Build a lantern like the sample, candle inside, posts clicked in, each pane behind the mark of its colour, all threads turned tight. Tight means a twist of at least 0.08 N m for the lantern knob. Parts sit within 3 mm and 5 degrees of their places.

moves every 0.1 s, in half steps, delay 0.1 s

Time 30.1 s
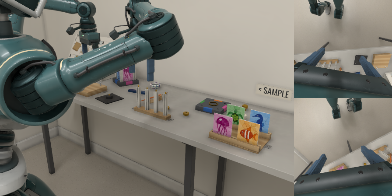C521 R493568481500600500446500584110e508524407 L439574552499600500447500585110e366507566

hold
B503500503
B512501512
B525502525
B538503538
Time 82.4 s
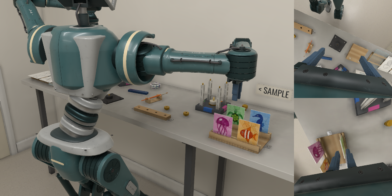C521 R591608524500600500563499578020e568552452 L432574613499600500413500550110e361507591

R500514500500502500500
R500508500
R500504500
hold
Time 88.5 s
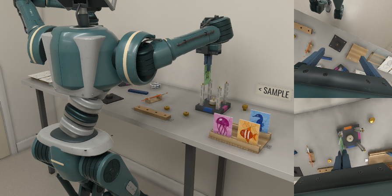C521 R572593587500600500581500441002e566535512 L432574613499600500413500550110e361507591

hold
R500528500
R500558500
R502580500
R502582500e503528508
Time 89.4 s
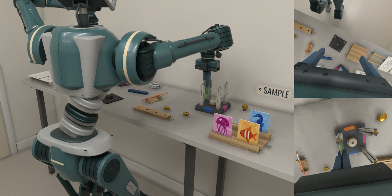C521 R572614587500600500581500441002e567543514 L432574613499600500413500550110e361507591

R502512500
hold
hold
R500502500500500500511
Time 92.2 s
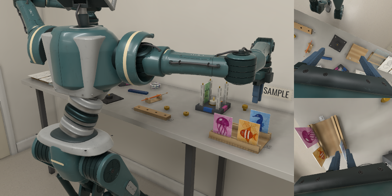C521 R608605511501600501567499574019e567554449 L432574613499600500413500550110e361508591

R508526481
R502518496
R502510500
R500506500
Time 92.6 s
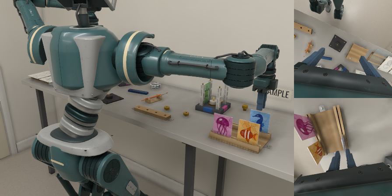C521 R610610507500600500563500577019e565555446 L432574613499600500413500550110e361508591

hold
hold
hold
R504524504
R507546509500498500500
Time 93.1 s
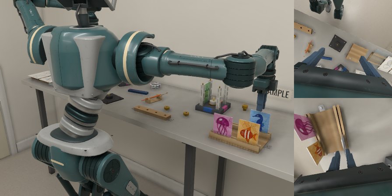C521 R610611507501600500563500577019e565555446 L432574613499600500413500550110e361508591

R507554507
R504546502
R500528500
hold
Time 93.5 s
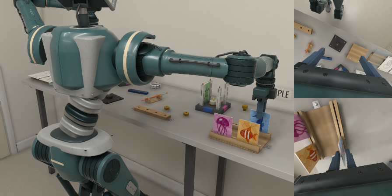C521 R611621508500600500563500578019e566555448 L432574613499600500413500550110e361508591

hold
R500500500500500500481
hold
hold
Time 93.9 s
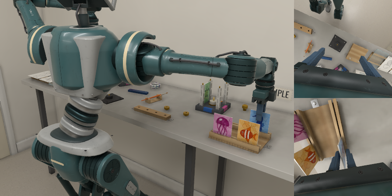C521 R611622508500600500563500578017e567555449 L432574613499600500413500550110e361508591

hold
hold
hold
R498478500
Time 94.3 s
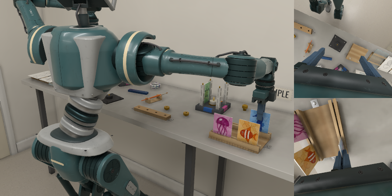C521 R611622508500600500563500578002e567555449 L432574613499600500413500550110e361508591

R498454502
R495432508
R490422519
R477428546
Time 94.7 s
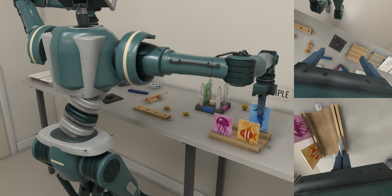C521 R611613509500600500563500578002e566555448 L432574613499600500413500550110e361508591

R462438572
R453450587500498500500e517468550
R450456591
R450458593502498500500
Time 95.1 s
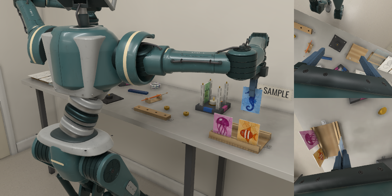C521 R603600522501600500562500578002e569550455 L432574613499600500413500550110e361507591

R450462593
R450462593500498500500
R450460593500496500500
R450460593502496500500e502460575
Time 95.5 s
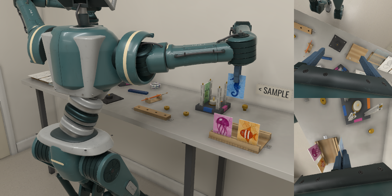C521 R593592541501600500561500579002e573543469 L432574613499600500413500550110e361507591

R450460591504498500500
R450460593506498499500
R452466591506498499500
R460484576
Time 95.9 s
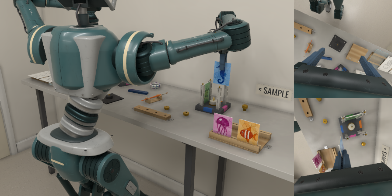C521 R582583561501600502560498580002e572535485 L432574613499600500413500550110e361507591

R470502555500500500500
R483518528496500502500
R495526510
R500522500498500500500
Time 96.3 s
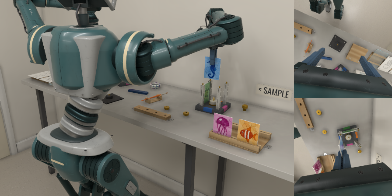C521 R575583573500600502559498581002e571533497 L432574613499600500413500550110e361507591

R502514498
R500508498498500500500
R500506498
hold
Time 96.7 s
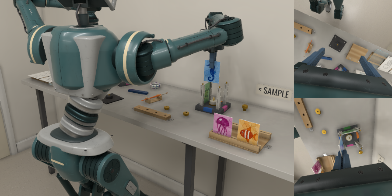C521 R575586573500600501559499581002e571534497 L432574613499600500413500550110e361507591

hold
hold
R500504498
R500512498
R498518498
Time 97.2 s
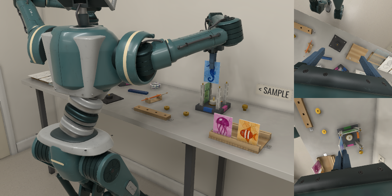C521 R575587573500600500559500581002e571535497 L432574613499600500413500550110e361507591

R498522498
R500524500
R502524500
R500516500
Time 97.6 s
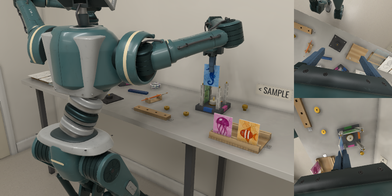C521 R575592572500600500559500581002e571537497 L432574613499600500413500550110e361507591

Re498494498
hold
hold
R500528500
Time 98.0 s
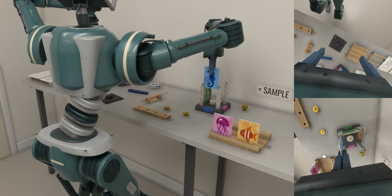C521 R575593572500600500559500581002e571536497 L432574613499600500413500550110e361508591

R500558500
R500580500
R500584500
R500576500
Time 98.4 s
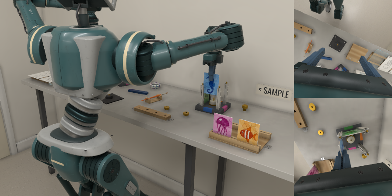C521 R575603572500600500559500581002e572540497 L432574613499600500413500550110e361508591

R500560500
R500540500
R500526500
R500512500
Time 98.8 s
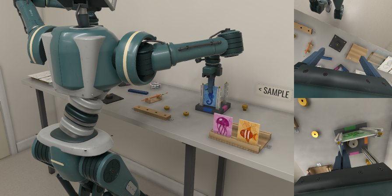C521 R575616572500600500559500581002e572545499 L432574613499600500413500550110e361508591

R500504500
hold
hold
R500502500500498498511
R500498500
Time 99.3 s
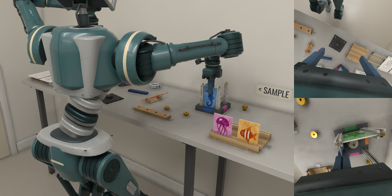C521 R575618572500600500559500581003e573546499 L432574613499600500413500550110e361508591

R500470500500500500500
R500442498
R499426490e500470484
R499432476e501472472
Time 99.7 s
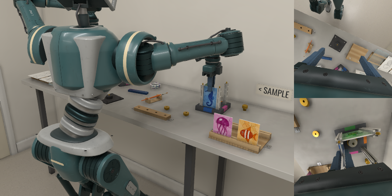C521 R575612572500600501559499581013e573544498 L432574613499600500413500550110e361508591

R498454441e505482438
R496480405500502500503
R496496387500504502500
R494504383
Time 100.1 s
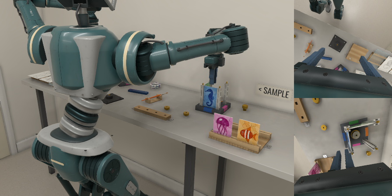C521 R574602561501600501559499581016e573540485 L432574613499600499413500550110e361508591

R494506383498502502500
R494506383498502500503
R496506383498502500500
R496506383500502502500
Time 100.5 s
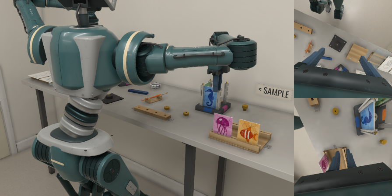C521 R574602536501600501561499579019e571548461 L432574613499600500413500550110e361507591

R496506383500502502500
R494508385e436562403
R496518401498502500500e438554421
R496530423e446546444
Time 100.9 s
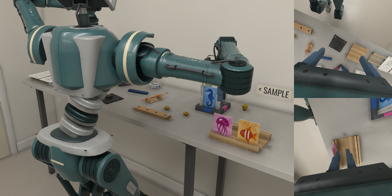C521 R573604509501600501562499578019e557563434 L432574613499600500413500550110e361507591

R499530454e465526468
R500524484e487504489
R500518498e498496498
R502510500
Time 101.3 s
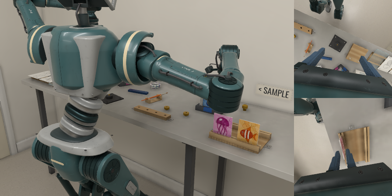C521 R573609501501600501563499578019e552566429 L432574613499600500413500550110e361507591

hold
hold
hold
R500526498500502500500
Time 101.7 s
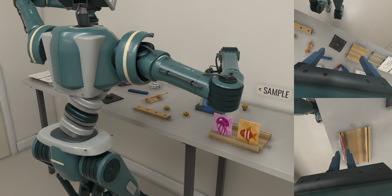C521 R573610501501600500563499578019e552566429 L432574613499600500413500550110e361507591

R500550496500504500500
R501556494
R500544498
R500526500e500504502
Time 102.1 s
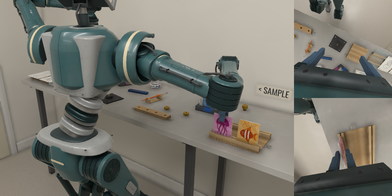C521 R573620500500600500564499577019e551565428 L432574613499600500413500550110e361507591

hold
hold
R500498500500500500481
R500500500
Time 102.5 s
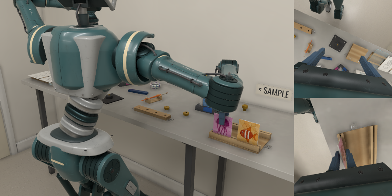C521 R573622501501600500564499577018e551566428 L432574613499600500413500550110e361507591

hold
hold
hold
hold
R498478500
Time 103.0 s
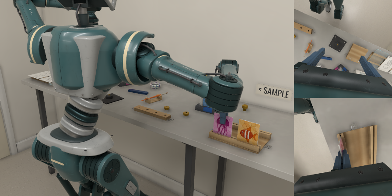C521 R573622501501600500564499577002e551566428 L432574613499600500413500550110e361507591

R500452502
R501426510500504500500
R506410523500508500500e527490527
R513412550500520500500e547476547
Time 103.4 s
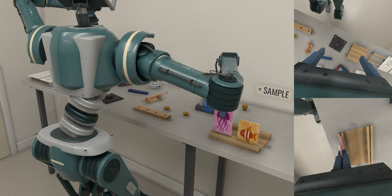C521 R573613501501600501565499576002e552565429 L432574613499600500413500550110e361507591

R520424577500534500500
R522440595498548500500
R524452601500558500500
R523460603500566498500
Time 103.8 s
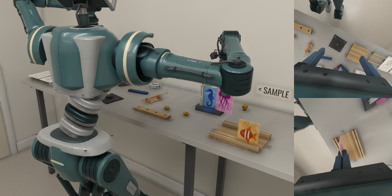C521 R576597515500600500580500559002e563557443 L432574613499600500413500550110e361508591

R525462605500572498500e536438598
R525464607500574498500
R525462607502576498500
R525464607504574498500
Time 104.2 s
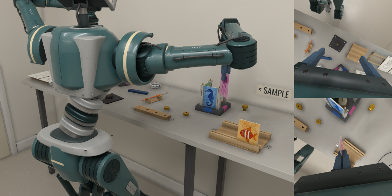C521 R581588538500600499599500513002e572544464 L432574613499600500413500550110e361507591

R525464607508572499500
R525468607508566499500
R525472605506558499500e488468599
R523492589502544498500e484474593
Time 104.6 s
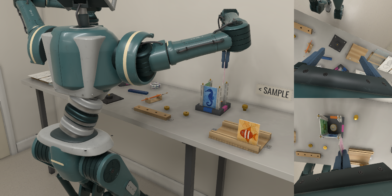C521 R586581560500600503593501462002e572536485 L432574613499600500413500550110e361508591

R517512566498530500500e486494575
R511528533494516499500e493510550
R505532509494506499500e498510520
R502524498
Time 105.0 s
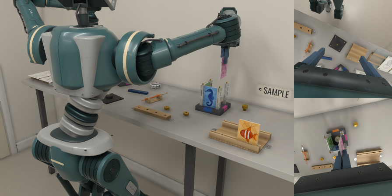C521 R589582575500600501581500441002e569534502 L432574613499600500413500550110e361507591

R500516498
R500510498
R500506500
hold
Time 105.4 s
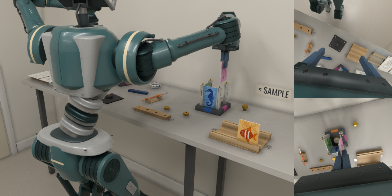C521 R589586575501600500581499441002e570535502 L432574613499600500413500550110e361507591

hold
hold
R500504498
R502512498
R502518498
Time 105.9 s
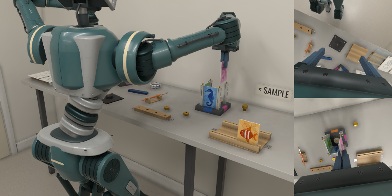C521 R589587575501600500581499441002e570535502 L432574613499600500413500550110e361507591

R502522498
R500524500
R500524500
R500516500
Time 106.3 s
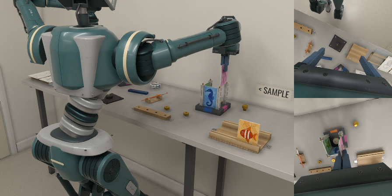C521 R590591575501600500581500441002e570537502 L432574613499600500413500550110e361507591

hold
hold
hold
hold
R500528500
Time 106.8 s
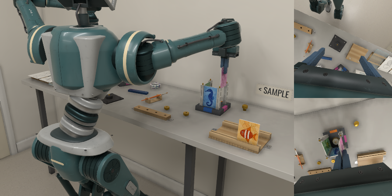C521 R590593575501600500581500441002e571538502 L432574613499600500413500550110e361507591

R500558500
R500580500
R502582500
R500574500
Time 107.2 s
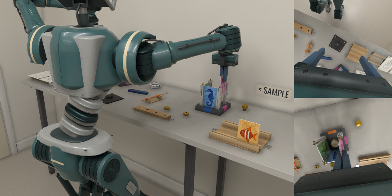C521 R590606575500600500581500441002e571542502 L432574613499600500413500550110e361507591

R500560500500500500500
R500542500
R500526500
R500512500
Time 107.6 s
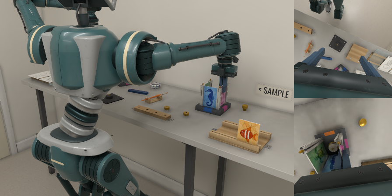C521 R590617575500600500581500441002e572547503 L432574613499600500413500550110e361507591

R500504500
hold
hold
R500502500500500500511
hold
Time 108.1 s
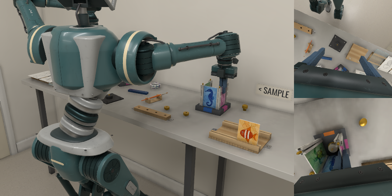C521 R590618575500600500581500441003e572548503 L432574613499600500413500550110e361507591

R500500500
hold
R500484500
R500458500e498476498
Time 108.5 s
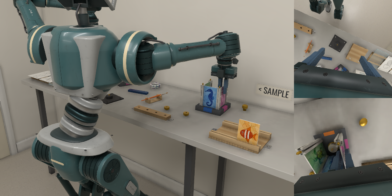C521 R590617575500600500581500441013e572547503 L432574613499600500413500550110e361507591

R500436496
R499428490498498500500
R500440466500488500500
R501464432500474500500
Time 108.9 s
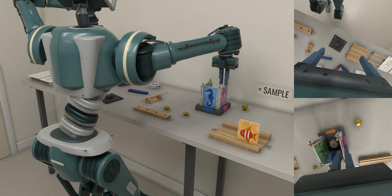C521 R590605573501600500581499442013e571542501 L432574613499600500413500550110e361508591

R504486402500462502503
R504498390498452502500
R502502390500446502500
R502504390500440502500
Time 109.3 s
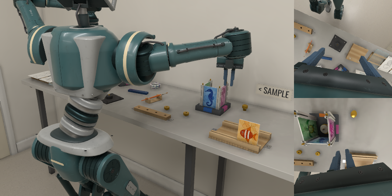C521 R590602553501600500595499469016e574542482 L432574613499600500413500550110e361508591

R502506390500438502500
R502506388498436500500
R502506388498434500503
R502504390500434502500
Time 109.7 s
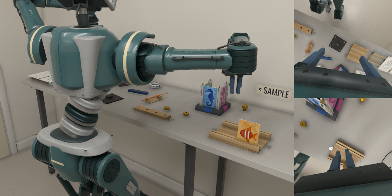C521 R591603526501600500598499519019e569551454 L432574613499600500413500550110e361508591

R502504390500436502500
R504504390498438502500
R504506390498442502500e445550426
R502506390500448502500
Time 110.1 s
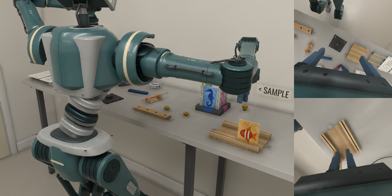C521 R592603506501600500583499556019e562558440 L432574613499600500413500550110e361508591

R500514403500458500500
R502524422498470500500
R501530450498482500500
R500526478
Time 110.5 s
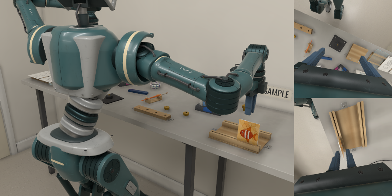C521 R593607487501600500565499576019e550566428 L432574613499600500413500550110e361507591

R500518496
R500512502
hold
hold
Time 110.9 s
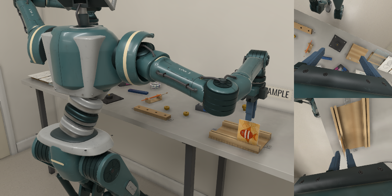C521 R593611486501600500564500577019e548567426 L432574613499600500413500550110e361507591

hold
R500526498
R498550496500498500500e492508495
R498556496e492510495
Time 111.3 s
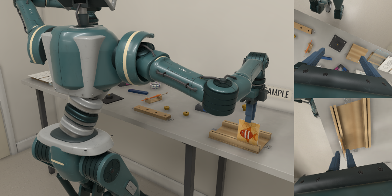C521 R593614485501600500564500577019e548567426 L432574613499600500413500550110e361507591

R500544500e496504498
R500526500e500498500
R500510500e500498500
Re500500500
